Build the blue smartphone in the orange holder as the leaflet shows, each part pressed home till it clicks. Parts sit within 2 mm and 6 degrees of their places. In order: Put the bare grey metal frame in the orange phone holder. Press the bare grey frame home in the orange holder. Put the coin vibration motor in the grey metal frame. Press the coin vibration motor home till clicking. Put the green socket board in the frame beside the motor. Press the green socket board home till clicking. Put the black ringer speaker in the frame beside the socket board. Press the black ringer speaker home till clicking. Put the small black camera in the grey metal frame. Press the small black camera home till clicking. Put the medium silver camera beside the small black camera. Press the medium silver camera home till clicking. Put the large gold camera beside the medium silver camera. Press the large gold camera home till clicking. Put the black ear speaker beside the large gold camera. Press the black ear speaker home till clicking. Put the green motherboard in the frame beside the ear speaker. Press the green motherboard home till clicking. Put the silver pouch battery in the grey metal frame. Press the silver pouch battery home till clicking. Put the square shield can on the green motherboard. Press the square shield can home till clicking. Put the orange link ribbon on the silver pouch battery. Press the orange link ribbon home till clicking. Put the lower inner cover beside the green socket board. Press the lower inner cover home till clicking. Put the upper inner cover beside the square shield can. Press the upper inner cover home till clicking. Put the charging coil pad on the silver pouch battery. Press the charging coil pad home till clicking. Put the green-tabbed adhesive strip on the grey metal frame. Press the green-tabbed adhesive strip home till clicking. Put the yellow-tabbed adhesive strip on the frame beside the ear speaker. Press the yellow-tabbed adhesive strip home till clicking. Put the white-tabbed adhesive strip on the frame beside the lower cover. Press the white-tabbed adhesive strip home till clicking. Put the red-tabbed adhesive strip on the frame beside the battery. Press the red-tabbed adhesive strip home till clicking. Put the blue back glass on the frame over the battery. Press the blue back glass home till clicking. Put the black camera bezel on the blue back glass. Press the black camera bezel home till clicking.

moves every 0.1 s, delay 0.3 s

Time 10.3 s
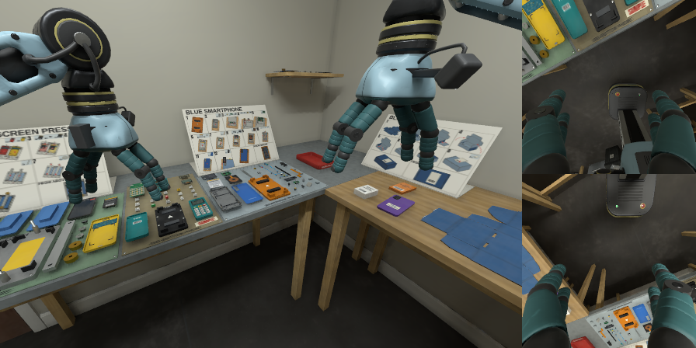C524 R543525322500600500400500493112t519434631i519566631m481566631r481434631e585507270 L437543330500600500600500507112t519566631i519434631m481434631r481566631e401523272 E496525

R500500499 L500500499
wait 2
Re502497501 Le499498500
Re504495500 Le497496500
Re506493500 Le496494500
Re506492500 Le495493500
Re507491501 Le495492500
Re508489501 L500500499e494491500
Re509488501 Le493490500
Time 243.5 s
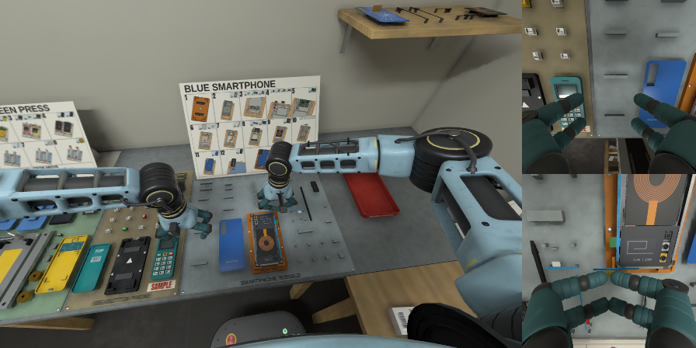C550 R508643337501600499401500488002t519491609i519509609m481506608r481493608e574561311 L450632309500600500599500511060t519538620i519462620m481462620r481538620e389548275 E492550

hold
R500503499t500502499m500499500r500501500
hold
hold
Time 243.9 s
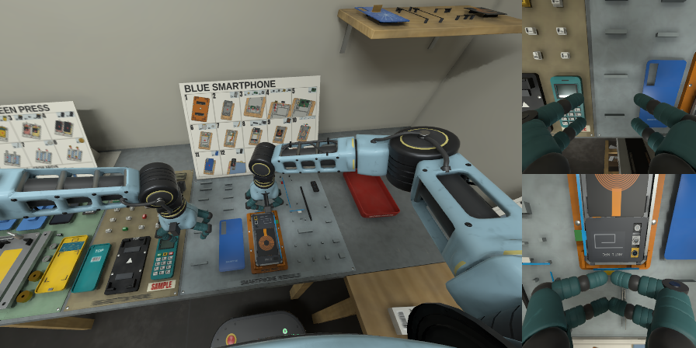C550 R502645338501600500401501488002t519491609i519509609m481506608r481493608e569563312 L450632309500600500599500511060t519538620i519462620m481462620r481538620e388548275 E492550

Ri500497498m500499499r500501499
hold
hold
R501499499500500499500
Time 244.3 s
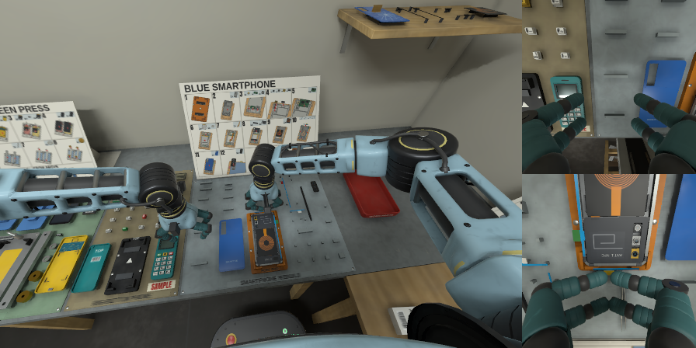C550 R502645338500600500401500488002t519491610i519509609m481507608r481493608e569563312 L450632309500600500599500511060t519538620i519462620m481462620r481538620e388548275 E492550

R501499499500500498500
R500500499501499496500
R500500500501499494500
R500500500501498493500
R500499499501498494500
R500499499501499495500
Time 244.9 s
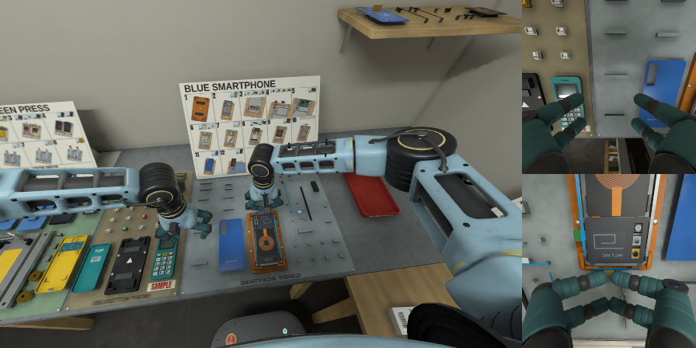C550 R502645338503600501401503488002t519491610i519509609m481507608r481493608e567563312 L450632309500600500599500511060t519538620i519462620m481462620r481538620e388548275 E492550

R500500499
R500501499500500498500
R500503499
R501503499
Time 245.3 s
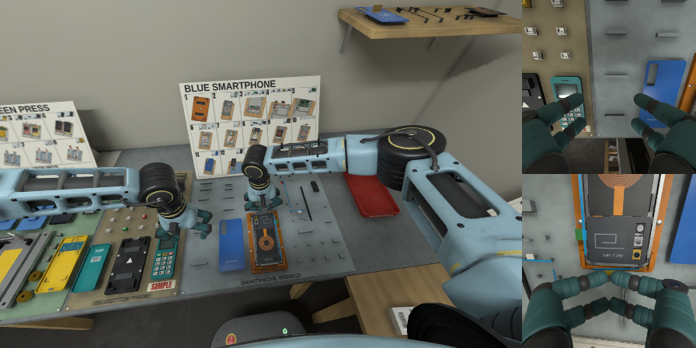C550 R502645338510600502401510486002t519491610i519509609m481507608r481493608e564563312 L450632309500600500599500511060t519538620i519462620m481462620r481538620e388548275 E492550

R501503499
R501502499
hold
hold
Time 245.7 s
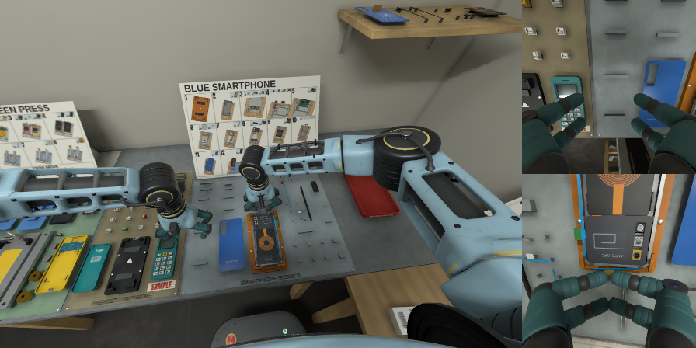C550 R502646338511599501402512486002t519491610i519509609m481507608r481493608e563563312 L450632309500600500599500511060t519538620i519462620m481462620r481538620e388548275 E492550

hold
hold
Rt500501499i500498499
Rt500500499i500500501m500499500r500499500
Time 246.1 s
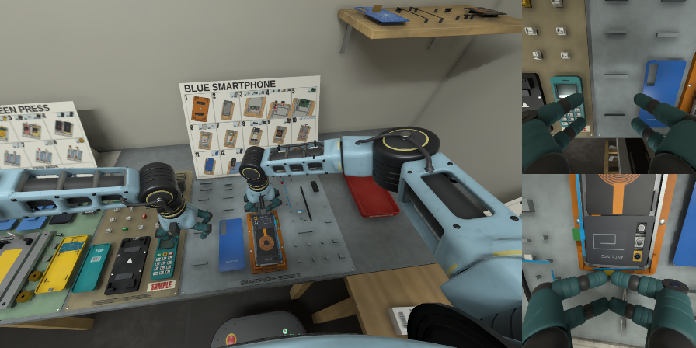C550 R502647338511599501402511486002t519491610i519509609m481507608r481493608e563564312 L450632309500600500599500511060t519538620i519462620m481462620r481538620e388548275 E492550

Rt500498500i500502500m500502500r500498500
Rt500495500i500505500m500505500r500496500
Rt500494500m500507500r500494500
Rt500496500i500504500
Rm500504501
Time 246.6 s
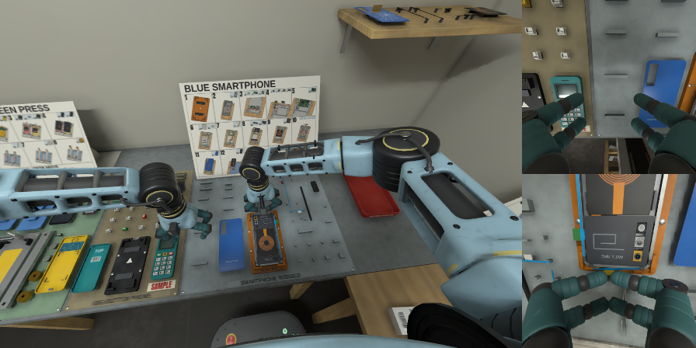C550 R502647338511599501402511486004t519490609i519510610m481507609r481492608e563564312 L450632309500600500599500511060t519538620i519462620m481462620r481538620e388548275 E492550

hold
hold
R501499499m500501500r500499501
R501497499
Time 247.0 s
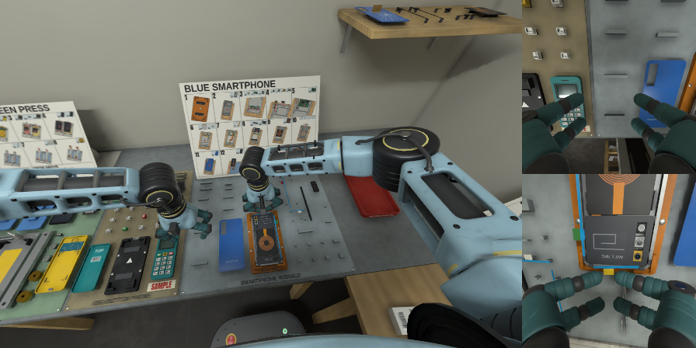C550 R502647338511599501402511486014t519485610i519515610m481514609r481486609e563564312 L450632309500600500599500511060t519538620i519462620m481462620r481538620e388548275 E492550

R501494499
R500493499
R500495499
R500497499
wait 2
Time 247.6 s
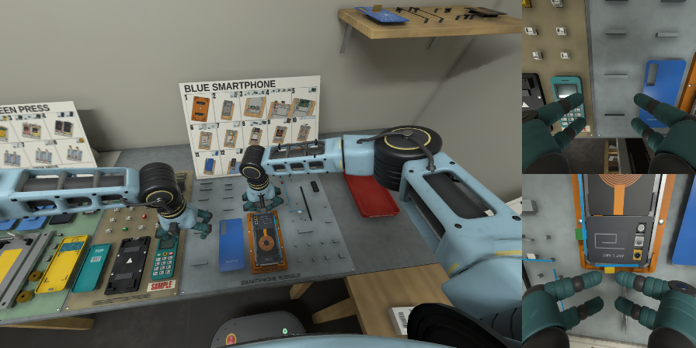C550 R502645338511599502402512486014t519485610i519515610m481515609r481486609e563563312 L450632309500600500599500511060t519538620i519462620m481462620r481538620e388548275 E492550

hold
R500500498500500502500
R499500496500499503500
R498501494499499506500
R497501493499499508500
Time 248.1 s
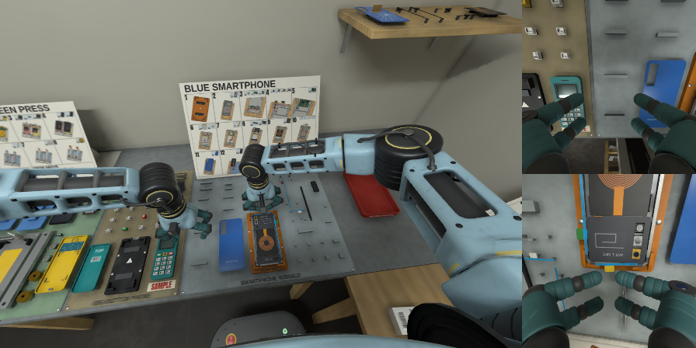C550 R502645338511599501402511486014t519485610i519515610m481515609r481485609e563563312 L450632309500600500599500511060t519538620i519462620m481462620r481538620e388548275 E492550

R497501493499500508500
R498501495499500506500
R499502497
R500503498
